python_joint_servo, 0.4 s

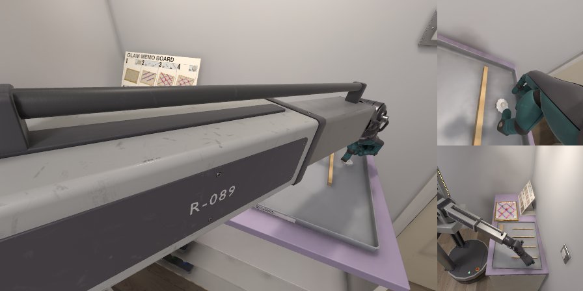R joints 21 78 224 -4 -41 6, 800 -285 33, 1 0 -100, 90 -43 1, 19, tips 17 21 105, 17 75 105, 7 36 86, -9 31 79, -18 32 70. Torso joints 674. Base. Camera 132 -172 458, 69 42 -58, 51 -86 -1
arm.servo_j([0.371, 1.369, 0.224, -0.068, -0.720, 0.113])
arm.gripper.move(0.019)
arm.move_thumb(0.017, 0.021, 0.105)
arm.move_index(0.017, 0.075, 0.105)
arm.move_middle(0.007, 0.036, 0.086)
arm.move_ring(-0.009, 0.031, 0.079)
arm.move_little(-0.018, 0.032, 0.070)
torso.move(0.674)
base.move(0.000, 0.000, 0.000)

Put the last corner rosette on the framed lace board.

arm.servo_j([0.369, 1.337, 0.228, -0.072, -0.689, 0.119])
arm.move_thumb(0.016, 0.021, 0.105)
arm.move_index(0.016, 0.075, 0.105)
arm.move_middle(0.007, 0.037, 0.086)
arm.move_ring(-0.009, 0.031, 0.077)
arm.move_little(-0.018, 0.032, 0.071)
